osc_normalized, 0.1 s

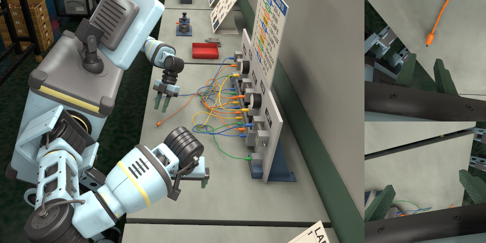R 406 -343 240, 0 33 -94, -100 1 0, 110. L 310 246 83, -29 -42 -86, 83 -55 -1, 32. Base. Camera 391 -944 912, 2 80 -60, 100 0 2

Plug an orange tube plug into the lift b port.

[0.000, 0.000, 0.000, 0.000, 0.000, 0.000, -0.99, 0.000, -0.003, -0.012, 0.000, 0.000, 0.000, 0.43, 0.000, 0.000, 0.000]
